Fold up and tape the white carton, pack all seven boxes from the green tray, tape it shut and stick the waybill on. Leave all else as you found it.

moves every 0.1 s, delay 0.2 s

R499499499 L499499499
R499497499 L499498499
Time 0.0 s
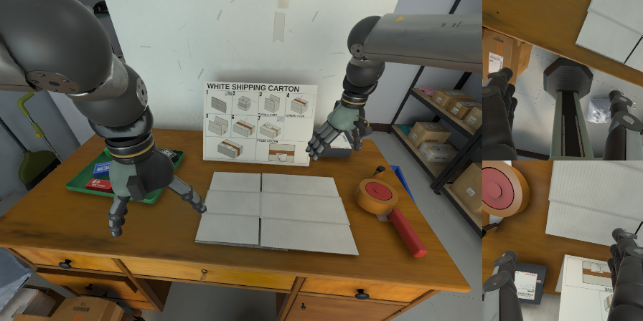C540 R573596376500600500402500482126t500425645i523574647m500574647r477574647e600513307 L463582310500600500598500520126t500576645i523426647m500426647r477426647e400496270 E489540

R499493499e498494502 L500493499e501494501
R499486498e498488502 L500487499e500488502
R500480498e498482502 L500481498e500482501
R500476498e497479501 L499477498e500479500
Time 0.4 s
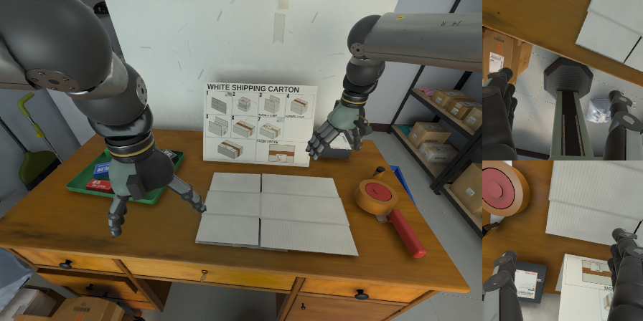C540 R573595376500600499402500482126t500425645i523574647m500574647r477574647e600513307 L463581310500600500598500520126t500576645i523426647m500426647r477426647e400496270 E489540

R499473499e496477501 L499473499e501478499
R499475499e497479502 L499476499e501479500
R499478499e498481502 L499479499e500480501
R500479499e498480502 L499479499e500480502
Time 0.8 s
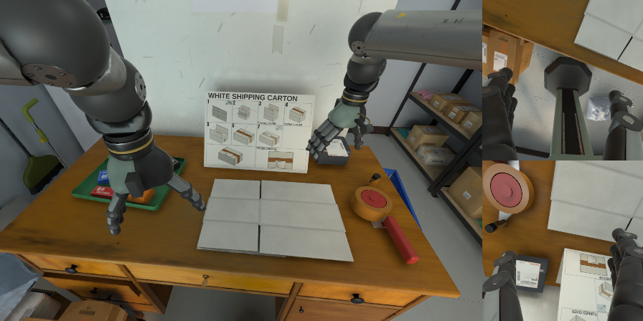C540 R573594376500600500402500482126t500425645i523574647m500574647r477574647e599512307 L463580310500600500598500520126t500576645i523426647m500426647r477426647e400495270 E489540

R500479499e498480502 L500479498e500480502
R499478498e498479502 L500479498e501479501
R499478498e498480502 L499479498e501480501
R499478498e497480502 L499478499e501480501
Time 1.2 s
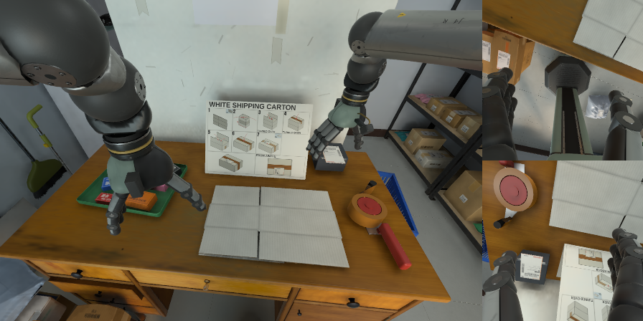C540 R573594376500600500402500482126t500425645i523574647m500574647r477574647e599513307 L463580310500600500598500520126t500576645i523426647m500426647r477426647e400496270 E489540

R499479499e497480502 L500479499e500481502
R499479499e497480502 L500479499e501480502
R499478499e498480502 L499479499e500480501
R500478498e498480502 L499479498e500480501
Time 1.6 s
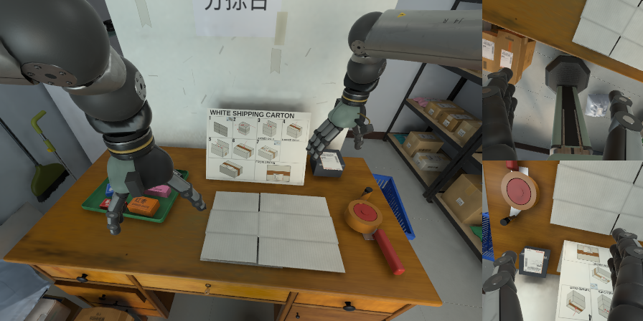C540 R573594376500600499402500482126t500425645i523574647m500574647r477574647e599513307 L463580310500600500598500520126t500576645i523426647m500426647r477426647e400496270 E489540

R500478498e498480502 L499479498e500480501
R499481498e498481503 L499481498e500481502
R499486499e499484503 L499486499e500483504
R499492499e498491503 L500493499
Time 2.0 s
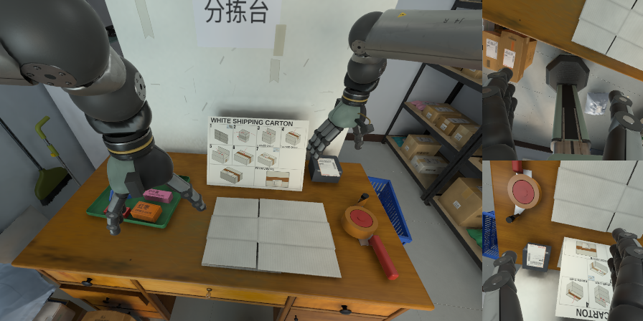C540 R573594375500600500402500482126t500425645i523574647m500574647r477574647e600513307 L462580310500600500598500520126t500576645i523426647m500426647r477426647e400496269 E489540

L500498499
hold
hold
hold
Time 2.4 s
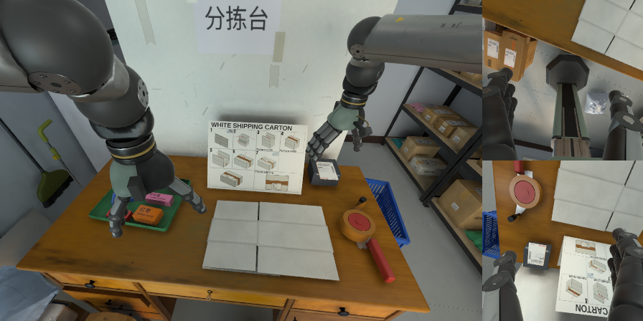C540 R573596375500600499402500482126t500425645i523574647m500574647r477574647e600513307 L463582310500600500598500520126t500576645i523426647m500426647r477426647e400496270 E489540

R499500497 L499500499
R500509494501502504500t500503500i500496500m500496500r500496500 L497509503500496500500t500496500i500504500m500504500r500504500
R502520490502505509500t500507500i500493500m500493500r500493500 L496521508500491500500t500493500i500507500m500507500r500507500
R504535484503507515500t500510500i500490500m500490500r500490500 L495535514500486500500t500490500i500510500m500510500r500510500
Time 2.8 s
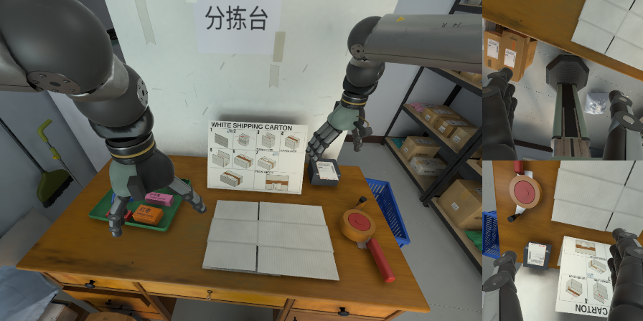C540 R573596375499600500402499482126t500425645i523574647m500574647r477574647e600513307 L463582311500600500598500520126t500576645i523426647m500426647r477426647e400496270 E489540

R504546479503509521500t500511500i500490500m500490500r500490500 L494546519500482500500t500489500i500511500m500511500r500511500
R504553476503511524500t500509500i500489500m500489500r500489500e557563466 L493553522501479500500t500490500i500511500m500511500r500511500
R504555474502511525500t500508500i500489500m500489500r500489500e551569460 L491555524501477500500t500492500i500511500m500511500r500511500
R505556473501511526500t500506499i500489499m500489499r500489499 L490557524501477500500t500494500i500511500m500511500r500511500
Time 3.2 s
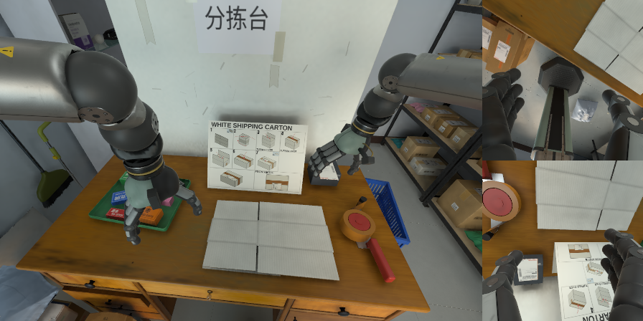C540 R573613368475597505403475493109t500435646i523562647m500562647r477562647e618526299 L460599318500600499591500542109t500565645i523438647m500438647r477438647e399504278 E489540

R504555474501511526500t500506499i500489499m500489499r500489499 L490557524501477500500t500494500i500511500m500511500r500511500e505536524
R502554475500510525500t500506500i500489500m500489500r500489500 L489557523501477500500t500494500i500511500m500511500r500511500e507537522
R503551477499509524500t500508499i500489500m500489500r500489500 L490557523501477500500t500492499i500511500m500511500r500511500e508539521
R503541481499506520500t500509499i500488500m500488500r500488500 L490557524501477500500t500491499i500510500m500510500r500510500
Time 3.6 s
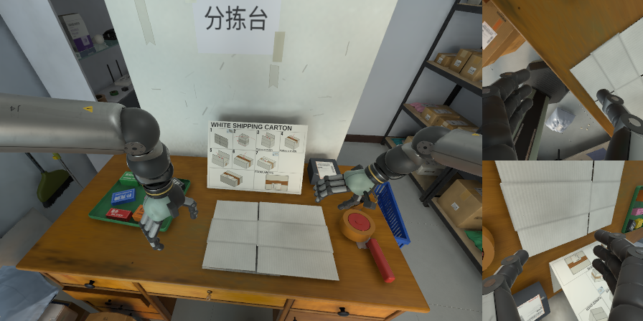C540 R574638358443581513419442508089t500443645i523549646m500549646r477549646e635551281 L456624329500600499571501571089t500557646i523451647m500451647r477451647e400519289 E489540

R502528486500504514500t500510500i500488500m500488500r500488500 L490557525501477500500t500491500i500505500m500505500r500505500
R500514492500502507500t500510500i500488500m500488500r500488500 L491555524501478500500t500490500i500503500m500503500r500503500
R500504496t500510500i500488500m500488500r500488500 L492551521501480500500t500490500
Rt500510500i500488500m500488500r500488500 L493539516501484500500t500495499i500505499m500505499r500505499
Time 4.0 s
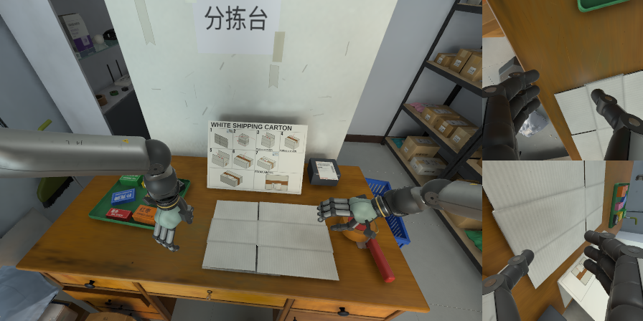C540 R575653351426565517437424515067t500451645i523536646m500536646r477536646e638558275 L451650340499600499543501590070t500549645i523461647m500461647r477461647e403537297 E489540

Rt500510500i500488500m500488500r500488500 L495526511501489500500t500502500i500501500m500501500r500501500
Rt500511500i500488500m500488500r500488500 L497513506501494500500t500501500
Rt500512500i500495500m500495500r500495500 Lt500497500
Rt500512500i500495500m500495500r500495500 Lt500489499i500504500m500504500r500504500
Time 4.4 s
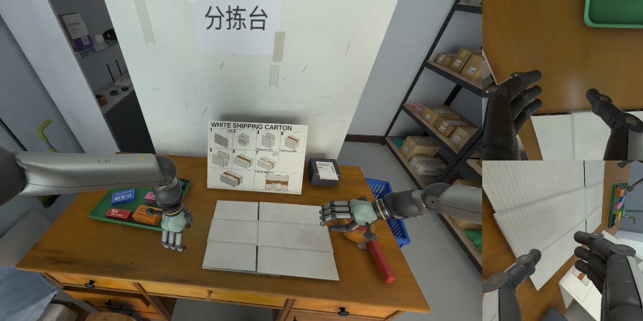C540 R575653351426565518437424515040t500463645i523521647m500521647r477521647e638558275 L449666347499600499523501597063t500544645i523463647m500463647r477463647e408552301 E489540

Rt500512500i500497500m500497500r500497500 Lt500499500i500499500m500499500r500499500
Rt500512500 Lt500499500i500499500m500499500r500499500
Rt500503499 Li500498500m500498500r500498500
R499498498t500512496i500493498m500493498r500493498
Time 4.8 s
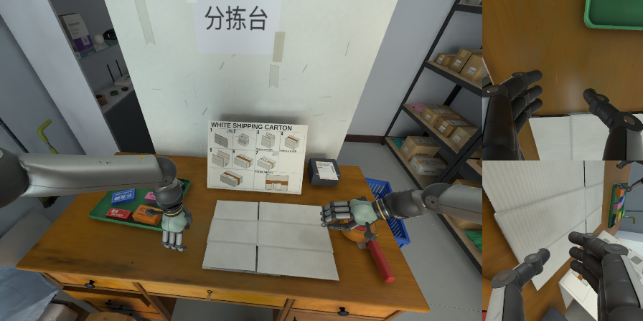C540 R575653351426565518437424515022t500476645i523516647m500516647r477516647e638558275 L449665347499600500522500597059t500540645i523463647m500463647r477463647e408552301 E489540

Rt500502500i500499500m500499500r500499500 L499498498
Rt500503500
R499498499t500498501i500502500m500502500r500502500
Rt500510496i500495498m500495498r500495498
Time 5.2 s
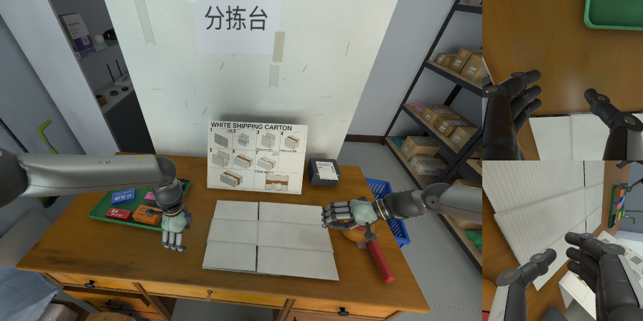C540 R575653351426565518437424515014t500482644i523514646m500514646r477514646e638558275 L449665347499600500522500597060t500540645i523462647m500462647r477462647e407551301 E489540

Rt500500501i500501500m500501500r500501500
Rt500500501i500501500m500501500r500501500 B502501495
Rt500505499i500498500m500498500r500498500 B506505481
Rt500499501i500502501m500502501r500502501 B511510463
B515513452
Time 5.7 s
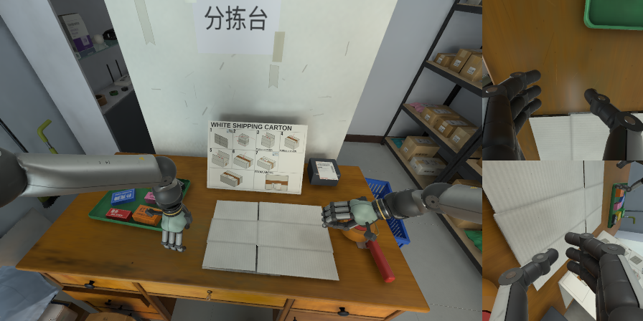C540 R575653351426565518437424515011t500484644i523513646m500513646r477513646e638558275 L449665347499600500522500597060t500540645i523462647m500462647r477462647e407551301 E489540

B516513453
B512510465
B506505482
R500498497
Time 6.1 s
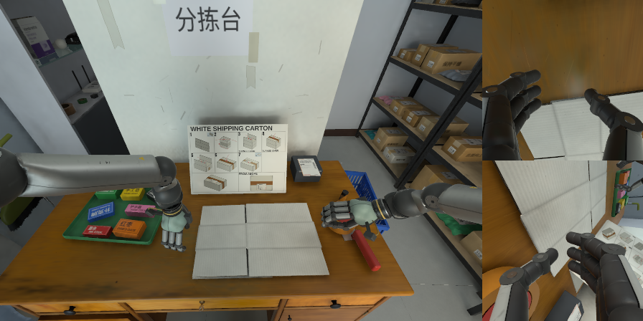C540 R575653351426565518437424515012t500484644i523514646m500514646r477514646e638558275 L449665347499600500522500597060t500540645i523462647m500462647r477462647e407551301 E489540

hold
hold
hold
hold
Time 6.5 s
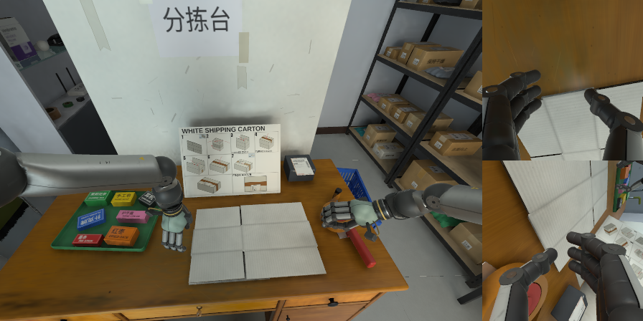C540 R575653351426564518437424515013t500484645i523514646m500514646r477514646e638558275 L449665347499600500523500597060t500540645i523462647m500462647r477462647e407551301 E489540

R498510499
R499522499
R499527499e492511515
R498525499e493513512
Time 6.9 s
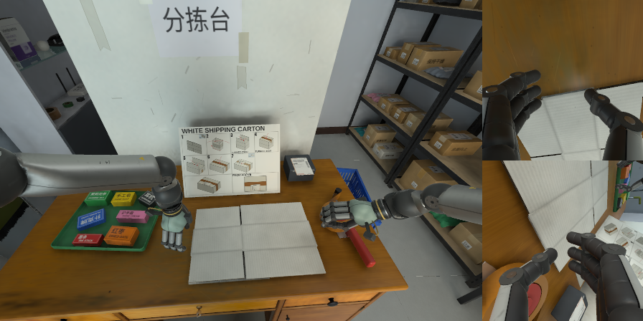C540 R575656351426565517437424515013t500484645i523514647m500514647r477514647e637559278 L449665347499600500522500597060t500540645i523462647m500462647r477462647e408551301 E489540

R498515498
hold
hold
hold
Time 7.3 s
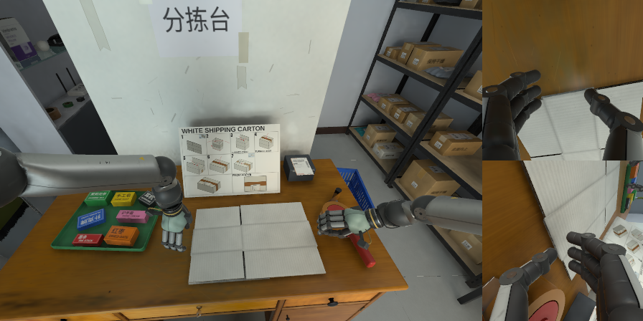C540 R575665350426565517437424515013t500484645i523514647m500514647r477514647e635563280 L449665347499600500522500597060t500540645i523462647m500462647r477462647e407551301 E489540

R495507500 L499506500
R491515501500500501500 L500514502
R489516501 L501519502
R489511500 L502518502500500499500
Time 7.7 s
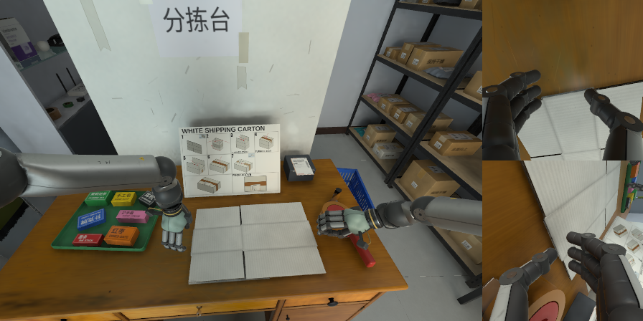C540 R574666351426565518437424515013t500484645i523514647m500514647r477514647e635563282 L449666347499600500522500597060t500540645i523462647m500462647r477462647e408552302 E489540

R489505498 L506513501
R488501497 L509506500
R488500497 L507501499
R488499498 L504501498
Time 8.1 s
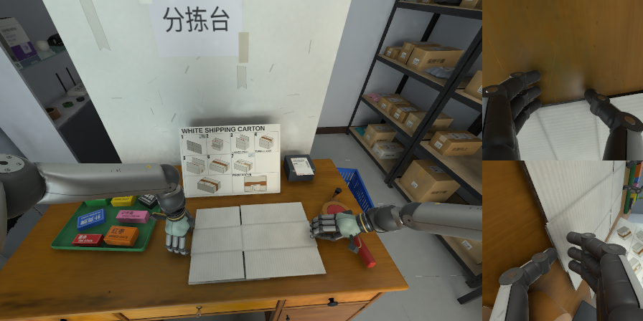C540 R569672351425564517438423515013t500484645i523514647m500514647r477514647e633566285 L450674348500600500522500597060t500540645i523462647m500462647r477462647e411557302 E489540

R488495499
R489489499
R489484499t500503500
R489479499t500506500
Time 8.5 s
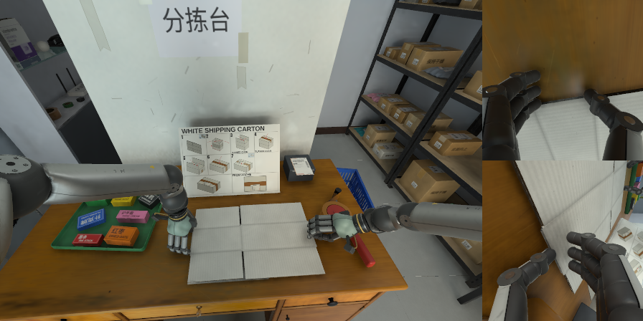C540 R567671351426565518437424515017t500480645i523514647m500514647r477514647e633565285 L451674349499600500521500598059t500539645i523462647m500462647r477462647e411558303 E489540

R487473499501495501500t500509499
R485469499501491501500t500511498 L505501498
R479466499500488502500t500513497 L503501498r500501500
R473463498500487502500t500514497 L502501498
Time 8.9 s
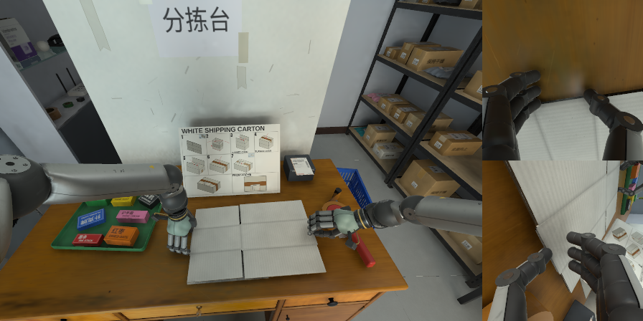C540 R566662351426566516436425513021t500476647i523514647m500514647r477514647e635562282 L450674349499600500521500598059t500539645i523462647m500462647r477461647e411558303 E489540

R467462498500486502500t500515496 Lt500503501
R462465497500486502500t500516496e490490521 L508501498500502496500
R462470496500489502500t500511497 L508499498501502490500t500504501r500502500
R462476496499493502500t500504500 L510497498501502485500r500503500
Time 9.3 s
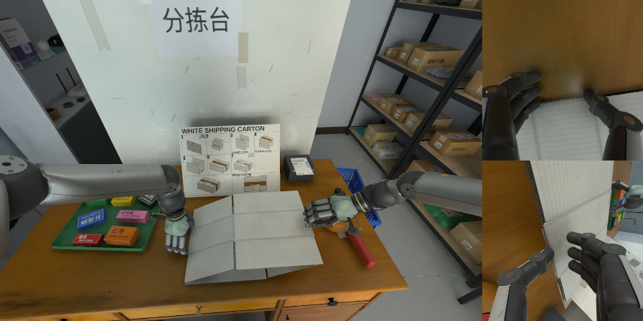C540 R559649351425566504434425503014t500483645i523514647m500514647r477515647e634559284 L449674349499600500521500598058t500538645i523462647m500462647r477461647e410558303 E489540

R463481495499496501500t500498503 L510496498501502482500t500504500
R465487495t500492505 L509496499502502483500t500504500
R470493495t500489506 L508497499502502485500t500504500
R477498496t500487506 L508498499501502488500
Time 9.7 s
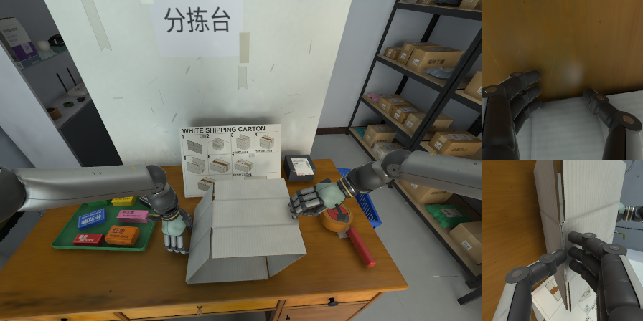C540 R545637350424564496436424496002t500497639i523516647m500516647r477516647e632555290 L450673349515599501520496598059t500539645i523462646m500462647r477462647e402559299 E489540

R487502497t500488504i500496499m500497499 L507499499501501493500
Rt500494501r500497500
Rm500496499 Li500500501
Rt500500499i500495498
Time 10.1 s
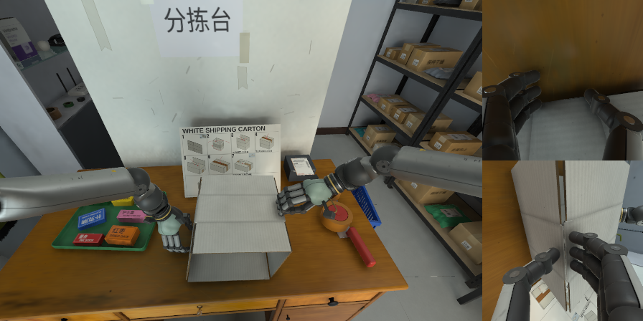C540 R536633350423564495436423495014t500486645i523517647m500517647r477517647e630555293 L451671349529596501520493598060t500540645i523462646m500462647r477463647e396560295 E489540

hold
Ri500494499m500495500r500496500 L506500499501501498500t500503499
R497505497i500494499m500495500 L505500499501501497500i500500501
R490504497 L505500499501501494500
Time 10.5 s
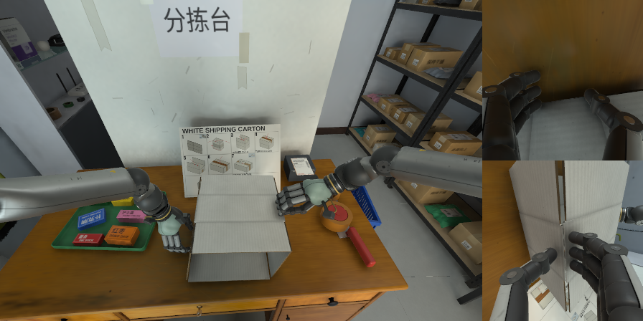C540 R536633350423563496437423495015t500483645i523517647m500516647r477516647e630555292 L451671349529596501520492598060t500540645i523462646m500462647r477463647e396561295 E489540

R482503496t500499500m500496499r500497499 L503499499502501491500t500502500r500500499
R476503496499500496500i500495498 L502498499502501488500r500499500
R472503495500500493500t500498500i500496498m500498499r500499499e486495520 L501498499502500486500r500499500
R469503495500500489500t500497500i500498498m500499499r500500499e480489526 L498498499502500484500
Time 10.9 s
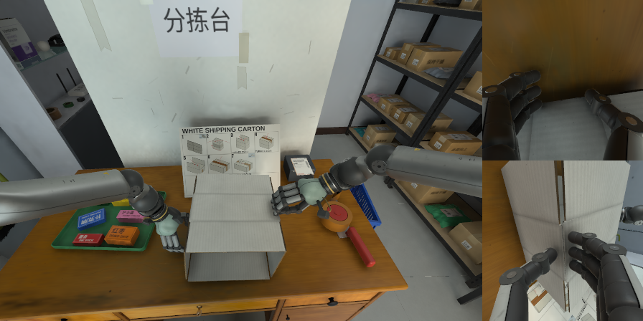C540 R531632349423563496437423496015t500483645i523516647m500516647r477516647e629555294 L450671349536593502520490597061t500541644i523462646m500462647r477463646e393561293 E489540

R468504494500500485500t500498500i500497498e474487531 L494498499502500482500t500501500i500499501
R468506494501500483500t500496500i500500498m500502499r500503499 L491498499502500480500
R468506495501500483500t500498500i500499499m500500499r500501500 L488496498503500481500t500503500i500496501m500497500r500497500
R470507496501500484500t500495500i500503499m500504499r500505500 L484490498502500489500i500493501m500495500r500494501
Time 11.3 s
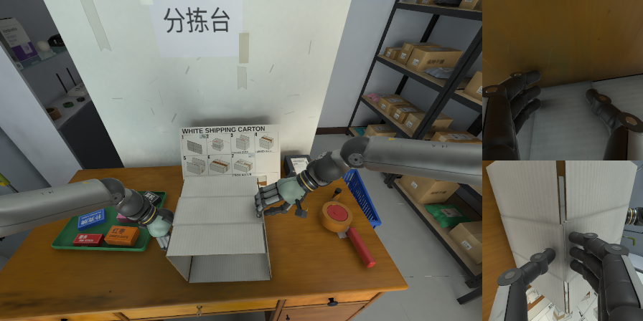C540 R516633348436577496423436495019t500481645i523517646m500518646r477517646e618551306 L449670349560580503516484597062t500542645i523462647m500462647r477461646e384568285 E489540

R472507496501499485500t500498500i500501500m500502500r500503500 L479481498502500496500i500493500r500495500
R475507496501499487500t500495500i500505500m500506500r500506500 L471468497502501498500i500496499r500497500
R477507496501500489500t500498500i500504501m500503501r500504500 L463463495505501498500i500500499
R479509496501500491500t500496500i500507501m500504501r500504501 L463471495512503497500
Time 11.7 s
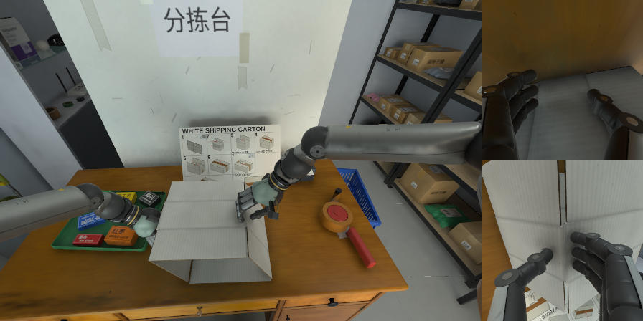C540 R505637347454589496411454494026t500477645i523519645m500521646r477522646e601547318 L440662347568573505515480597068t500544645i523456647m500458647r477457647e377565278 E489540

R482509497501500493500t500498500r500501501e467496514 L467485494518505495500
R486509498501500494500t500497500m500503501r500501501 L473495495522505494500e482503472
R489508499501500494500m500503500r500501500 L477501496523505494500e486510476
R491507499501500495500 L480501496523506494500e490513479
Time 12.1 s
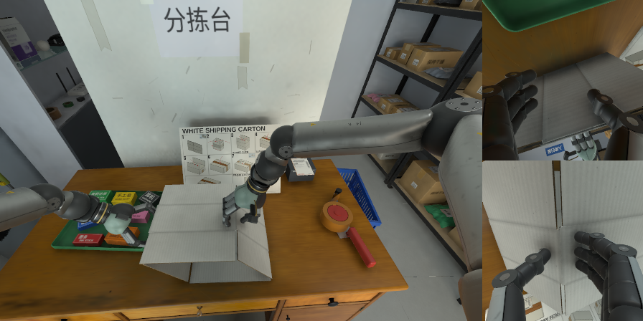C540 R498640346464593497407464494032t500474645i523525646m500524647r477525647e591545324 L427653346572568516518460590069t500544645i523457647m500457647r477457647e370561269 E489540

R493506498m500501500 L480503496522505494500
R496504498500500498500 L483502497520504494500
R498502499500500498500 L488501497515503496500
Rr500501500 L494500498508502498500
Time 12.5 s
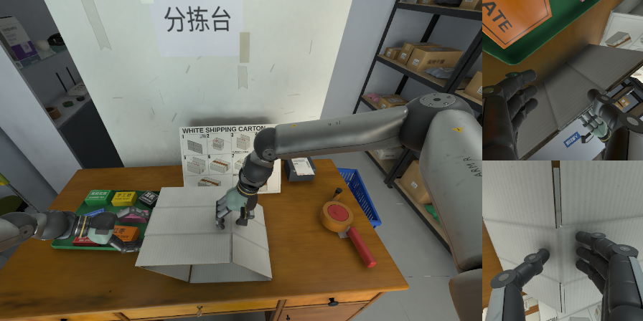C540 R494643346469595498405469493036t500473645i523526646m500526647r477526647e582545327 L418654345579554530520432570069t500544645i523457647m500457647r477457647e365565258 E489540

L499500499
hold
hold
hold
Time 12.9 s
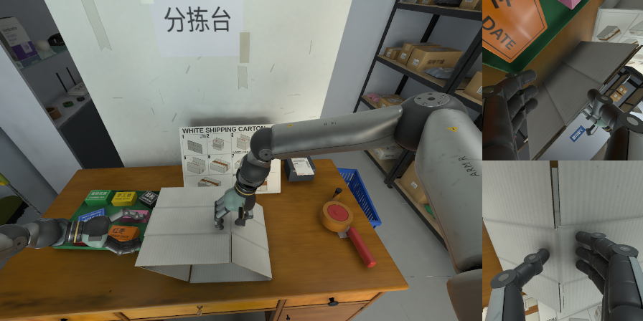C540 R493643346471596498405471493036t500473645i523526646m500526646r477526646e580544327 L415655345581548533520424562069t500544645i523457647m500457647r477457647e364569256 E489540

hold
L502499500
hold
L502499499
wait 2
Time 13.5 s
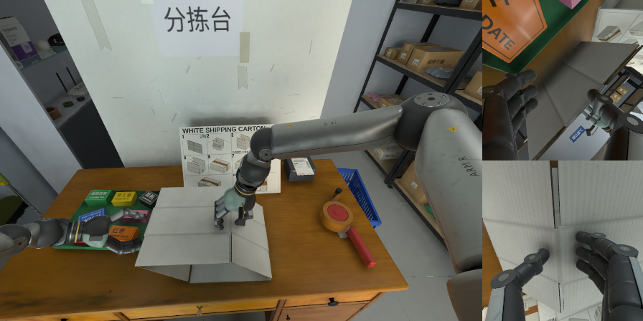C540 R493643346471596498405470493035t500473645i523526646m500526646r477526646e580544327 L416655345581548533520424562069t500544645i523457647m500457647r477457647e364569256 E489540

hold
hold
hold
L501499500501500500500
hold
hold
hold
hold
Rm500501501
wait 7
Rm500502501
hold
hold
hold
hold
L501499499
hold
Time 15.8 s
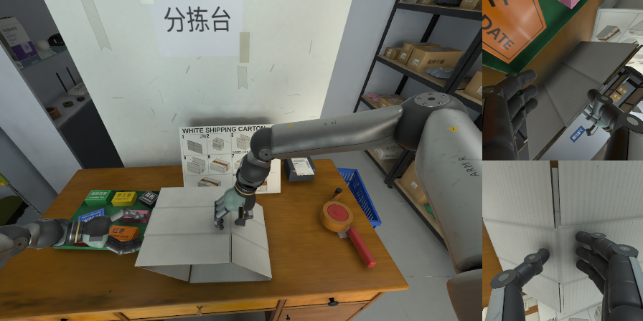C540 R493643346471596498405470493036t500473645i523526646m500526646r477526646e580544327 L416655345581548533520424562069t500544645i523457647m500457647r477457647e364569256 E489540

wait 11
Rm500502500
hold
hold
hold
Rr500500501
Rm500501501
Ri500500501m500499501
Rm500499500
Rm500498499
hold
hold
hold
hold
Ri500499500r500500499
hold
hold
R503500499
R510494500500500503500i500499500r500500501
R520487501500500508500
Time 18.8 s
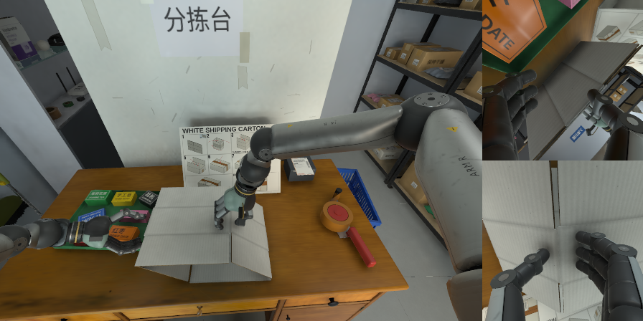C540 R493643346470596498405470493036t500473645i523526647m500526646r477526646e580544327 L416655345581548533520424562069t500544645i523457647m500457647r477457647e364569256 E489540

R532478502499500514500i500499499
R542473502499500518500t500502500i500498500m500499501r500499500
R548475502499500519500t500506500i500495500m500496501r500495500e566507460
R550480503498500518500t500509500i500491500m500492500r500492500e560509457 L502499499501500500500
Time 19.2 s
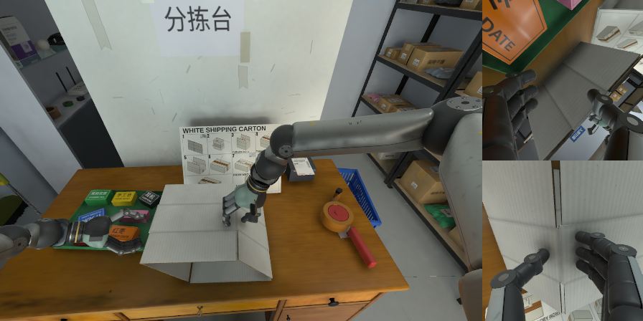C540 R501638346460592497408460494036t500473645i523525647m500526646r477526647e595545322 L416655345581548533519424562069t500544645i523457647m500457647r477457647e364569255 E489540

R550487503498500516500t500505500i500495500m500494500r500495500e549511458 L508499500506501498500
R551492504499500513500t500505500i500495500m500494500r500494500e539511461 L515500500513503496500
R551494504499500512500t500501500i500499500m500499500r500499500e531507465 L524500500520505495500
R549494503499500512500t500509498i500496499m500496499r500495499 L530500500525506494500
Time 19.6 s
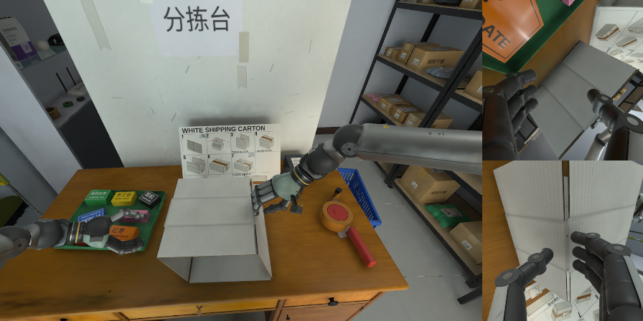C540 R521629348438578496422437495024t500479645i523519647m500520647r477520647e621549303 L417654345582546534519421559069t500544645i523457647m500457647r477457647e363570255 E489540

R540495502499500509500t500502500i500499500m500498500r500498500 L532499501527506492500
R529497502499500507500t500504498i500498499m500497499r500497499 L532500501527506492500
R514498501t500512495i500493498m500492498r500493498 L526501501523505494500
R504499499t500501500i500500501m500499500r500499500 L519500501518503495500
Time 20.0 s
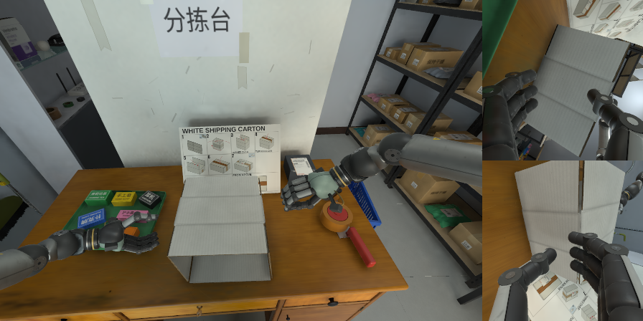C540 R541626349426567496434425496016t500484644i523516646m500517646r477516646e632552289 L429654346589525539516405527069t500544645i523457647m500457647r477457647e366580256 E489540

Rt500507498i500497499m500496499r500496499 L510500500510501497500
Rt500494503i500502501m500503501r500502501
Rm500502501r500502501
hold
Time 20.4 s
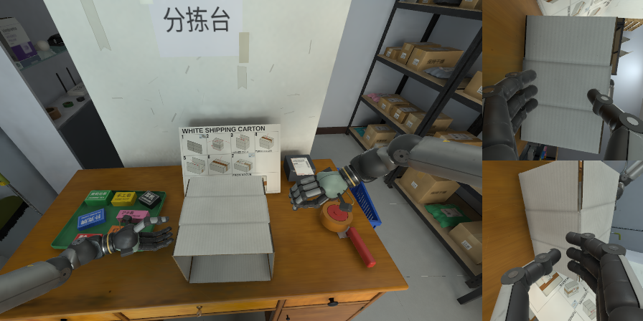C540 R544626349423564495436423496006t500489643i523513646m500513646r477513646e633553287 L438654346592509538510400500069t500544645i523457647m500457647r477457647e372590258 E489540

hold
hold
R500500499 L499499499
R501500499
